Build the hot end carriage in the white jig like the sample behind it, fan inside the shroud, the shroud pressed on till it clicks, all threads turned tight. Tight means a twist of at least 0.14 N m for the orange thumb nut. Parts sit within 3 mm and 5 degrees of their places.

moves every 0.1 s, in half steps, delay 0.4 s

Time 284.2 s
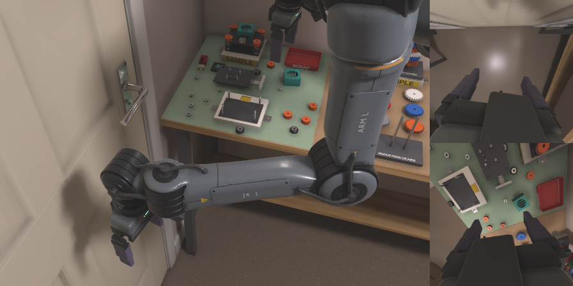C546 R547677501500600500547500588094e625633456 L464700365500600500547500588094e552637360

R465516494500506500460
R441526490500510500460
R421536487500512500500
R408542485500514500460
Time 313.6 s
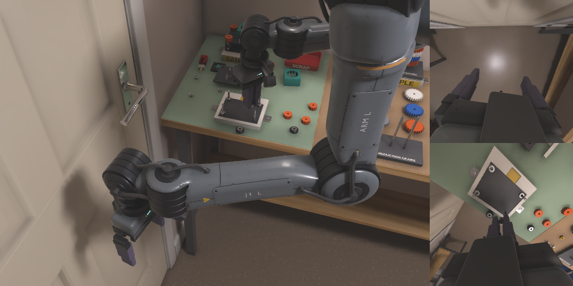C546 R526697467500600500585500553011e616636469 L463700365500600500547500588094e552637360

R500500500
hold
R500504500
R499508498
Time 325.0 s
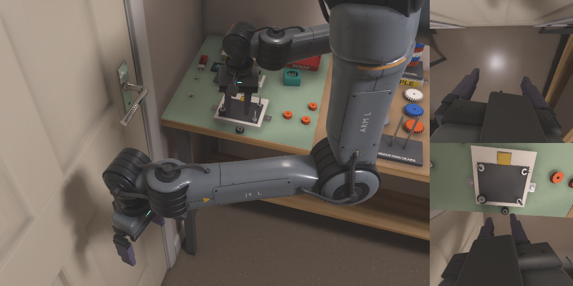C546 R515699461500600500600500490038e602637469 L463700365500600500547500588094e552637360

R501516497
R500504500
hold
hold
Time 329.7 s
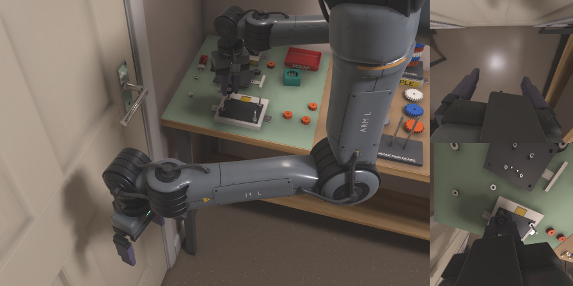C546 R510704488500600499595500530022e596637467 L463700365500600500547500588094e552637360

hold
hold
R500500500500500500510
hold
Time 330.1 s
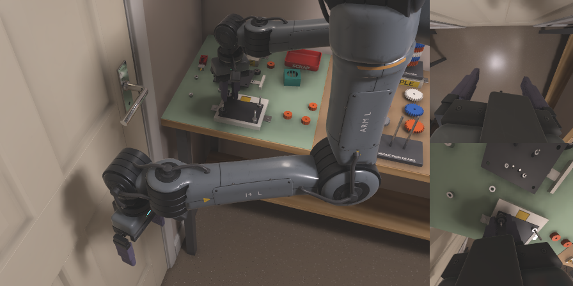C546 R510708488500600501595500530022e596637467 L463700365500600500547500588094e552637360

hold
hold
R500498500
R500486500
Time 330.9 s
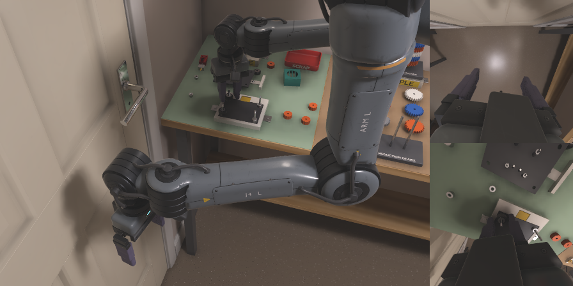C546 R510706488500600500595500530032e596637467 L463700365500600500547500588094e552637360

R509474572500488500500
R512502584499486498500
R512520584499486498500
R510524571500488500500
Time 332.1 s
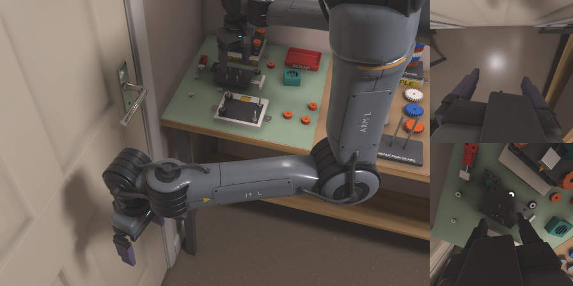C546 R514700515500600500589500546065e593637472 L463700365500600500547500588094e552637360

R497518499501500493500
R497528499
R500534500499500498500
R502532499
R500522500500500500474
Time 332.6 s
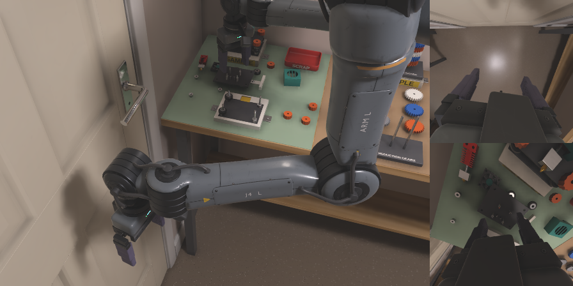C546 R514702515502600500589498546065e592637473 L463700365500600500547500588094e552637360

R500512500
hold
hold
hold
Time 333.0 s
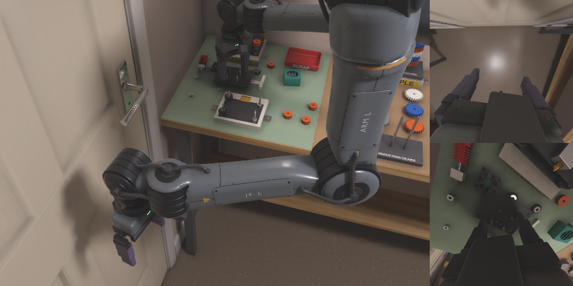C546 R514708515504600500589497546065e590636473 L463700365500600500547500588094e552637360

hold
hold
R500492500500500504500
R502482499501500506500
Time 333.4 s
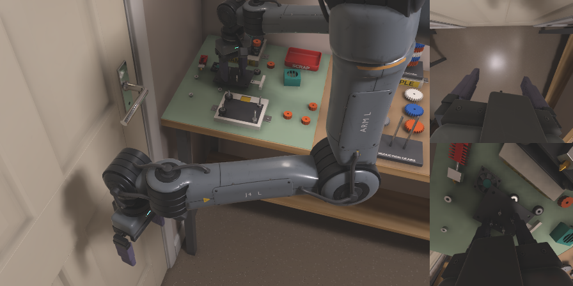C546 R514709515504600500589497546050e590636473 L463700365500600500547500588094e552637360

R505474497
R510468497501494502500
R520472492500470500500
R532478483500448500500
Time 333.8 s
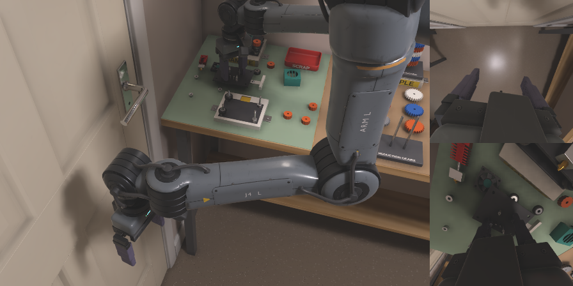C546 R514707515501600500589499546050e591637472 L463700365500600500547500588094e552637360

R548484475500436500500
R558488469500432500500
R560492468499432498500
R555492471499432498500
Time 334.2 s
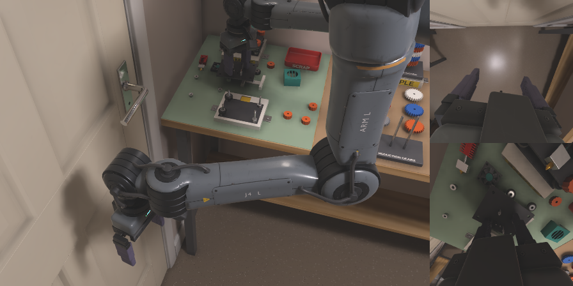C546 R517702513500600500581499559050e595637471 L463700365500600500547500588094e552637360

R553494472500432500500
R555496471500434500500
R555494471499434498500
R553494472499432498500
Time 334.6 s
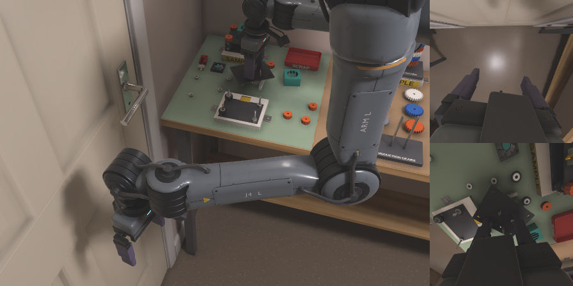C546 R531699506500600501534499594050e610637463 L463700365500600500547500588094e552637360

R552498475500432500500
R552500475500432500500
R544506477500432500500
R534518480499438498500
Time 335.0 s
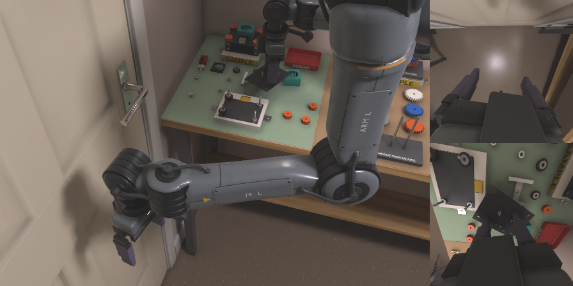C546 R541698500500600500490500599050e618635458 L463700365500600500547500588094e552637360

R528534485499460498500
R526548489498484501500e535494545
R516544492e526496545
R506530499e513498529
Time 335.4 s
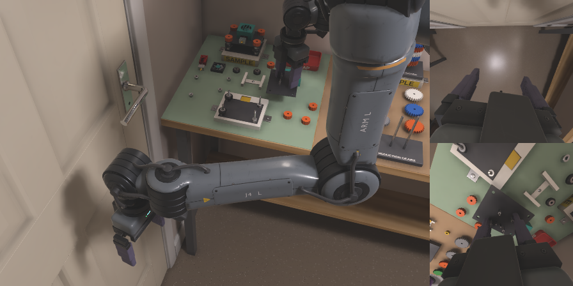C546 R553700495500600501437500578050e629631454 L463700365500600500547500588094e552637360

R499514498e504500512
Re500500504
hold
hold
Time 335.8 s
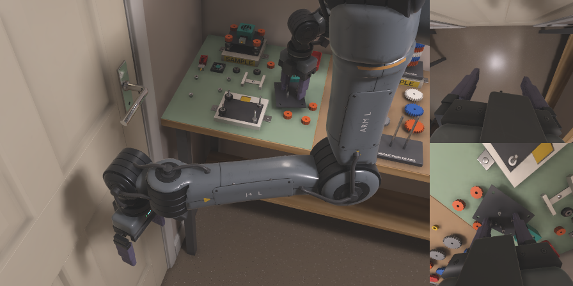C546 R557709493500600500431500573050e635630462 L463700365500600500547500588094e552637360

R499508503
R499514503
R501514502
R500508500
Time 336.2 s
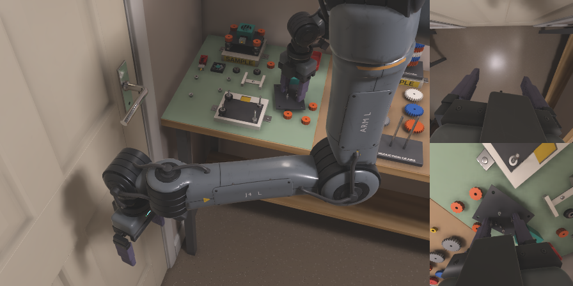C546 R556709493500600500432500573050e635630463 L463700365500600500547500588094e552637360

R500504500500498500500
hold
hold
R502502499499500498510
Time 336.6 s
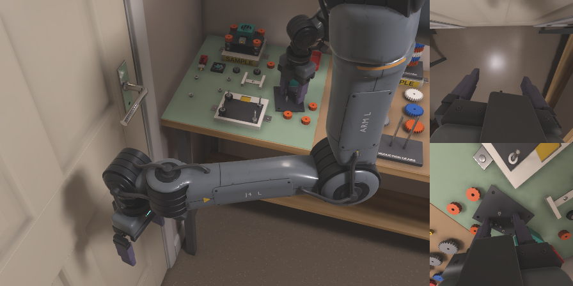C546 R556712493500600500432500573050e635630466 L463700365500600500547500588094e552637360

hold
hold
hold
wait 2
R497490499
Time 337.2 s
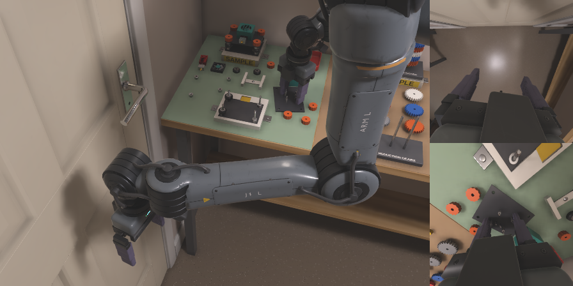C546 R556712493500600500431500572050e635630466 L463700365500600500547500588094e552637360

R497472499
R493454504500502500500
R482438514500506500500
R466442529500516500478
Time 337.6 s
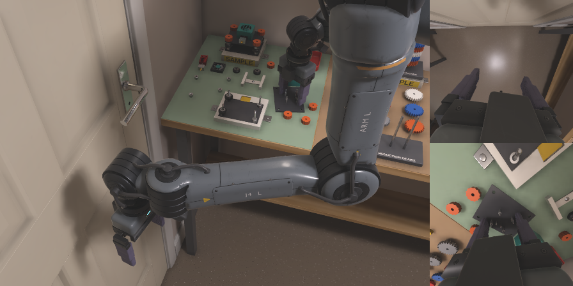C546 R557712493501600500431500572060e635630465 L463700365500600500547500588094e552637360

R450468542500528500500
R437490556502534499500
R431504561502536499500
R429508562500536500500
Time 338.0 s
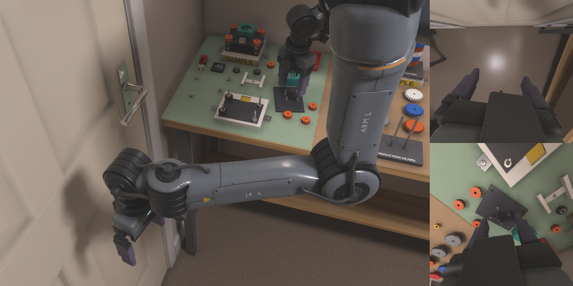C546 R554701495500600500434500575060e625632452 L463700365500600500547500588094e552637360

R429510562500538500500
R427510563503536501500
R428510565503534501500
R433512558500530500500
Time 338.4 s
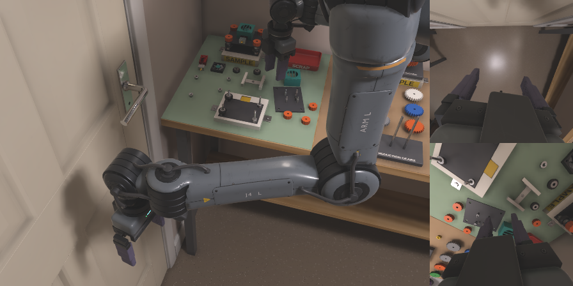C546 R540699507501600500455500589038e610637460 L463700365500600500547500588094e552637360

R445512547500526500500
R462512531501522502500
R482512516501514502500
R494508505500506500500
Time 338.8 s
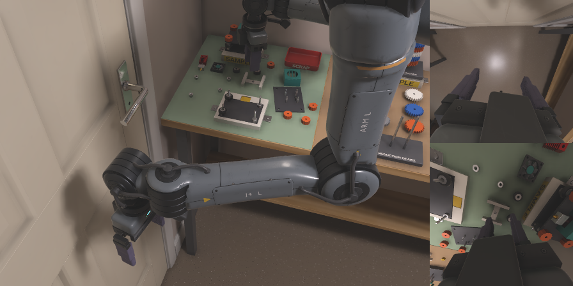C546 R524702521501600500481500598038e596637474 L463700365500600500547500588094e552637360

R498504501
R498500501
hold
hold
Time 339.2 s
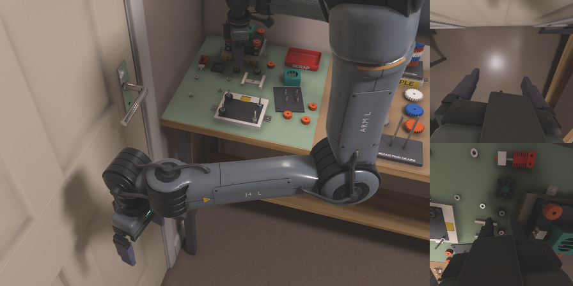C546 R517705527501600500495500600038e591636479 L463700365500600500547500588094e552637360

R500512500
R503524501
R503532501
R500532500501500502500
R499524498
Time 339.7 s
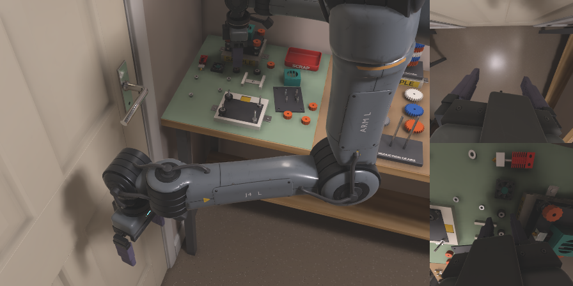C546 R517705527500600500495500600038e591636480 L463700365500600500547500588094e552637360

R502516499
R500508500
hold
hold
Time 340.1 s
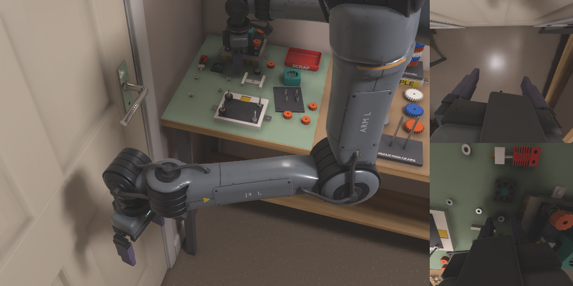C546 R517712528500600500495500600038e591636482 L463700365500600500547500588094e552637360

R500500500500500500474
hold
hold
hold
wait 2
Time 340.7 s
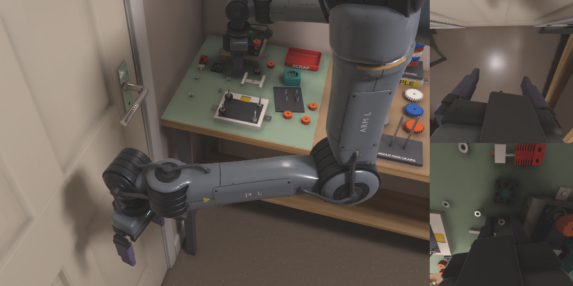C546 R517713527500600500495500600038e591636482 L463700365500600500547500588094e552637360

R500496500
R502484499
R503468494500502500500
R507452474500508500500
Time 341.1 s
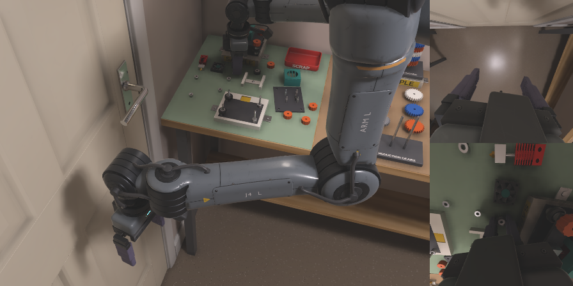C546 R517713527500600500495500600022e591636482 L463700365500600500547500588094e552637360

R513446452500516500500
R524458429499522498500
R530474412499528498500
R531484405500530500500
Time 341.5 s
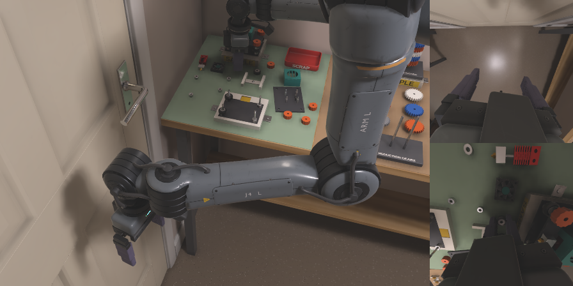C546 R518706525500600501498499600022e593636478 L463700365500600500547500588094e552637360

R530490403500530500500
R531490405500528500500
R531490409498526501500
R526494421498522501500
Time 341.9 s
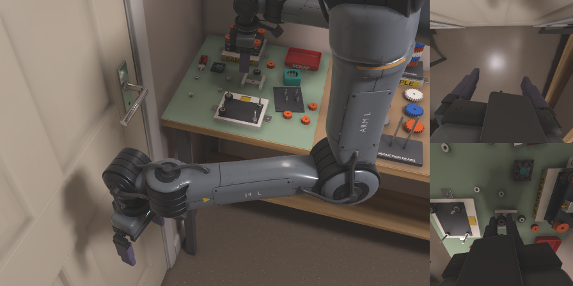C546 R524699507500600501517499598022e604637467 L463700365500600500547500588094e552637360

R518500436499518498500
R512504462499514498500
R507506483498508501500
R502504495498504501500
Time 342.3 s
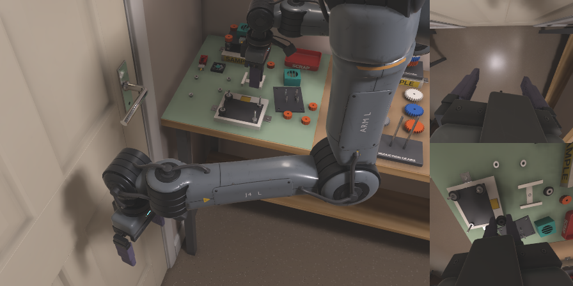C546 R530697487500600501537500593022e617636464 L463700365500600500547500588094e552637360

R499502498500502500500
hold
hold
R502504499
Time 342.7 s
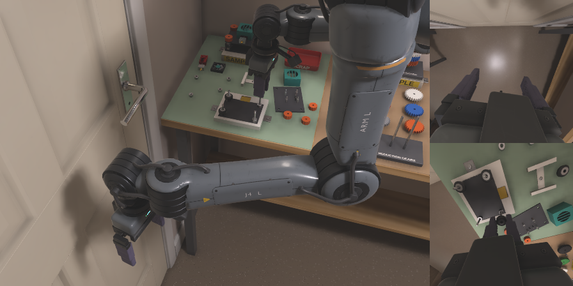C546 R532698482500600500543500590022e620635464 L463700365500600500547500588094e552637360

R502508499
R503512501
R501516502
R500522500
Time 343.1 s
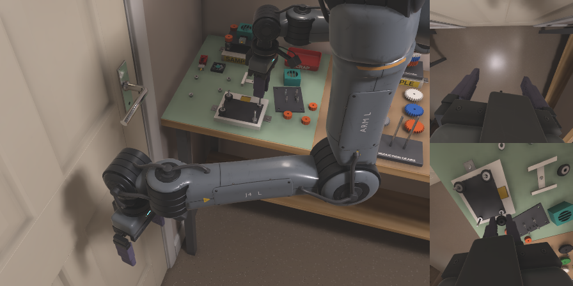C546 R532698482500600500544500590022e620635464 L463700365500600500547500588094e552637360

R500524500
R500526500
R500526500
R500520500
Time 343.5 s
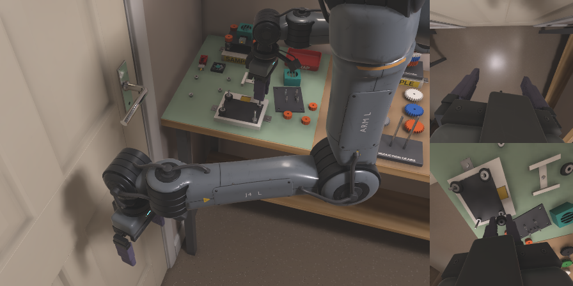C546 R532702482500600500544500590022e620635464 L463700365500600500547500588094e552637360

R498510501
hold
hold
R500500500
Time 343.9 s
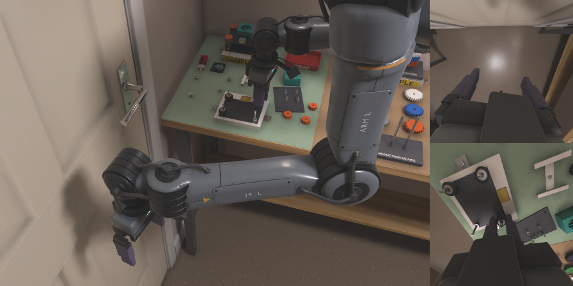C546 R532708482500600500544500590022e619635465 L463700365500600500547500588094e552637360

hold
hold
hold
R500500500500500500512
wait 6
R500486500
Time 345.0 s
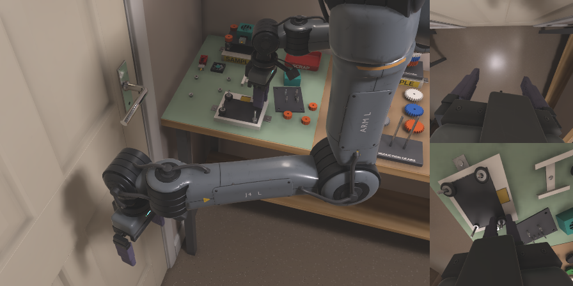C546 R532708482500600500544500590033e619635465 L463700365500600500547500588094e552637360

R500470500
R500444504
R500422513
R502438542500496500500
R501472576500490500500
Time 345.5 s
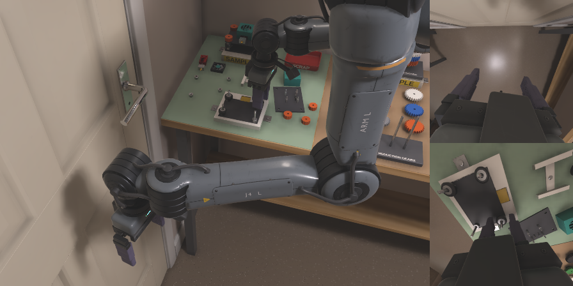C546 R532706482500600500544500590034e620635465 L463700365500600500547500588094e552637360

R502502594500490500500
R502522598500490500500
R502532598502490499500
R501534597502492499500
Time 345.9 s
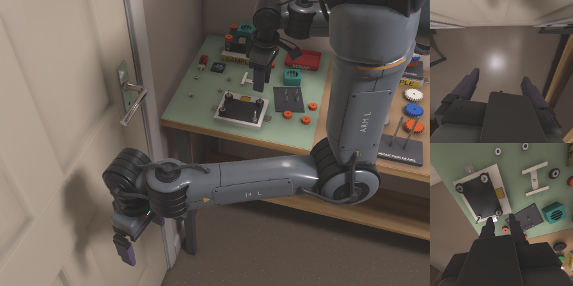C546 R532693489500600500542500591034e618635461 L463700365500600500547500588094e552637360

R503532587502492499500
R501528572500494500500
R502524551500494500500
R501520529
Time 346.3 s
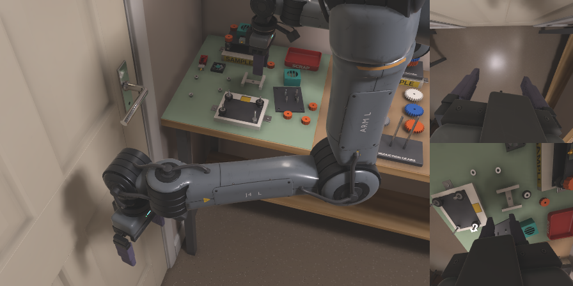C546 R533698510500600500534500594034e608637463 L463700365500600500547500588094e552637360

R502512512
R500504504
hold
hold
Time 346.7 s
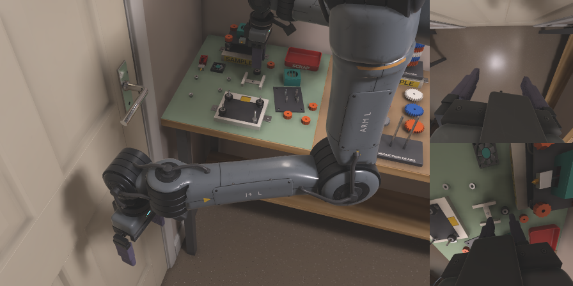C546 R533703523500600499530500595034e603637467 L463700365500600500547500588094e552637360

R500512500
R500524500
R500530500
R502532499
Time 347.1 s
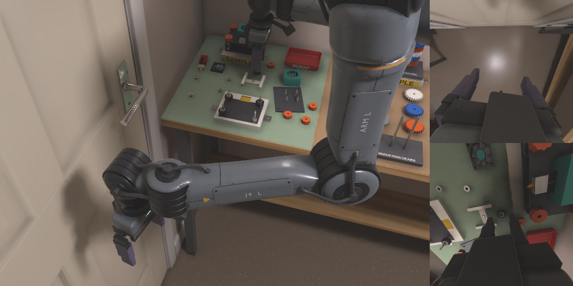C546 R533705525500600500530500595034e602637469 L463700365500600500547500588094e552637360

R502526499501498502500
R500516500
R500508500500500500500
hold
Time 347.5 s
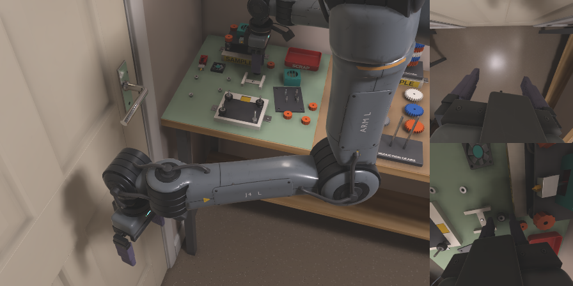C546 R533711525500600500530500595034e602637470 L463700365500600500547500588094e552637360

hold
R500500500500500500478
hold
hold
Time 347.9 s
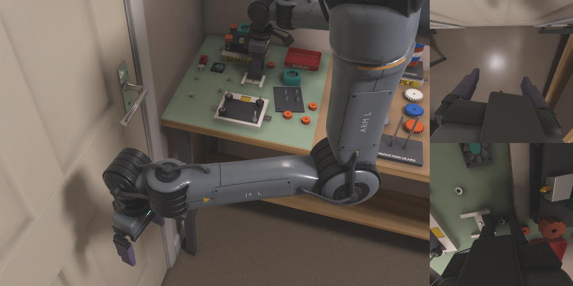C546 R533713525500600500529500596034e602637471 L463700365500600500547500588094e552637360

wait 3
R500496500
R501484497
R501468493
R497454472500506500500
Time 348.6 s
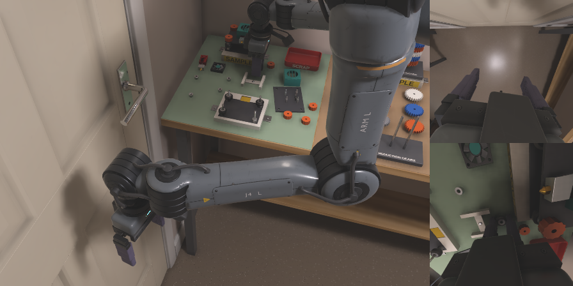C546 R533713525500600500529500596022e602637471 L463700365500600500547500588094e552637360

R494446449500514500500
R492458425500520500500
R491476410499522498500
R492488403499524498500
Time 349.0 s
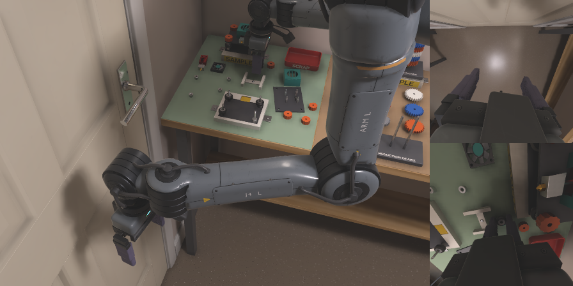C546 R533709524500600500529500596022e603637470 L463700365500600500547500588094e552637360

R491492401500524500500
R491492401498524501500
R489490402498524501500
R488490405500522500500
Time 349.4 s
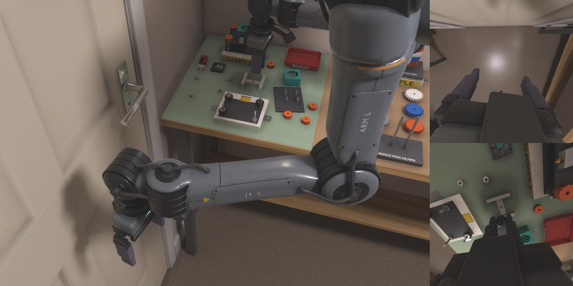C546 R531700507500600501544499590022e612637463 L463700365500600500547500588094e552637360

R490492408500520500500
R491496419498518501500
R494500433498516501500
R496504457500512500500
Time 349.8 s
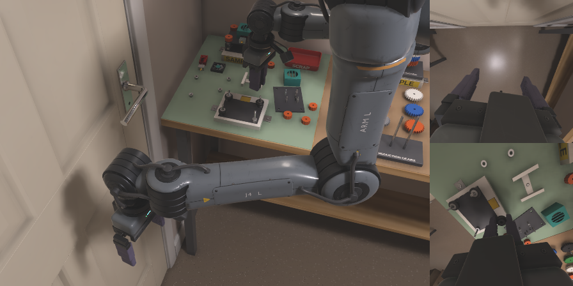C546 R529698485500600501560499580022e618636466 L463700365500600500547500588094e552637360

R498508479500508500500
hold
hold
hold
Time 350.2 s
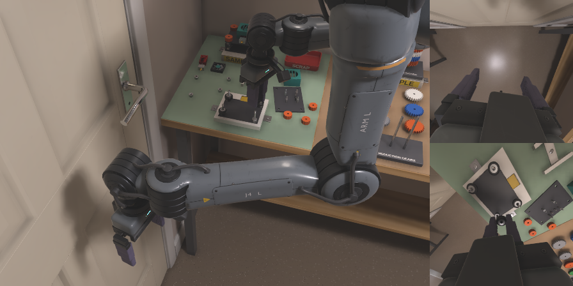C546 R527697469500600500569500572022e618636469 L463700365500600500547500588094e552637360

R500504500
R501508497
R501512497
R500516500
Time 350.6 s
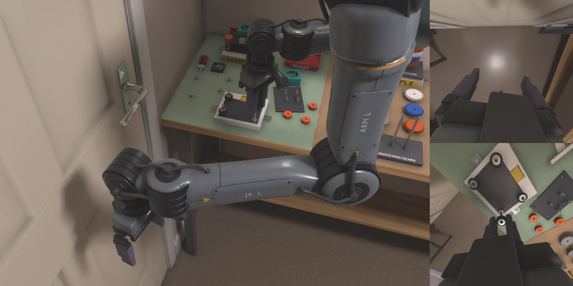C546 R527698467500600500572500570022e617636470 L463700365500600500547500588094e552637360

R500520500
R501530497
R502528499
R501530497
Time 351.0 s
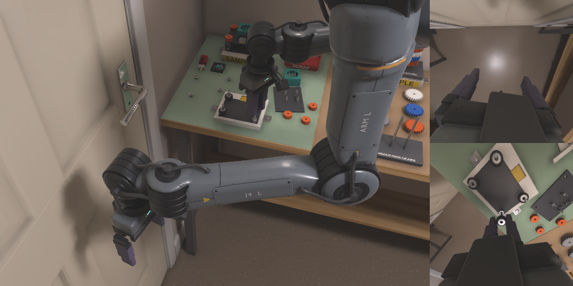C546 R527700467500600501572500570022e617636470 L463700365500600500547500588094e552637360

R501520497
R499510498
hold
hold
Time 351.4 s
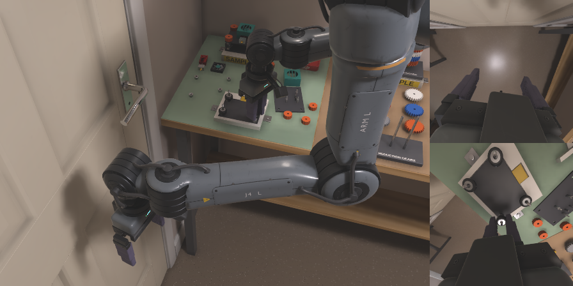C546 R527707467500600501572500570022e616636468 L463700365500600500547500588094e552637360

R499502498500500500511
hold
hold
hold
R500496500
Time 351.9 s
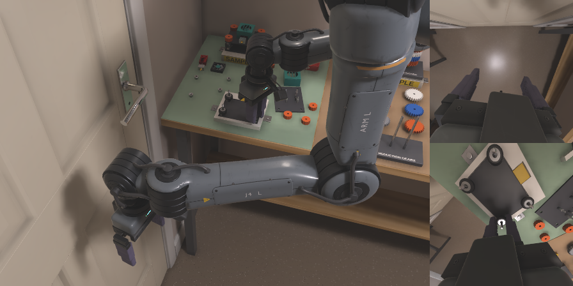C546 R527708466500600501572500570022e616636468 L463700365500600500547500588094e552637360

R501480502
R501462502
R497438506
R489422517500500500494
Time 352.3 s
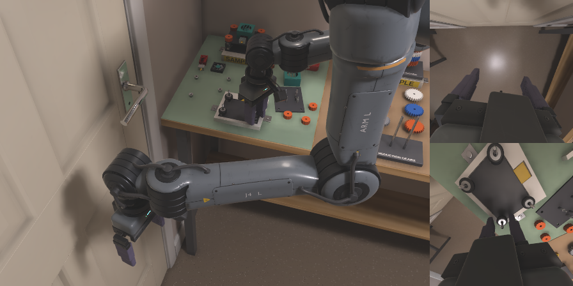C546 R527708466500600501572500570033e616636468 L463700365500600500547500588094e552637360

R471440544500502500500
R453476570499504498500
R445506581499504498500
R444522583500504500500
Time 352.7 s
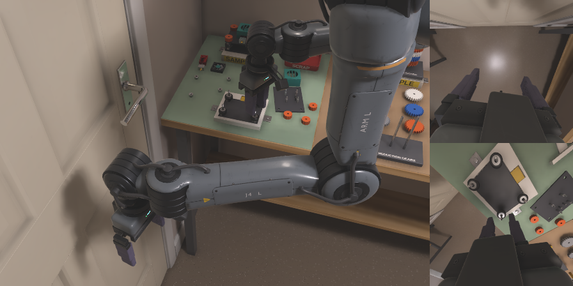C546 R526695468500600501572500570033e617636470 L463700365500600500547500588094e552637360

R445530585501504502500
R444532583
R452532573500502500500
R464532555500504500500
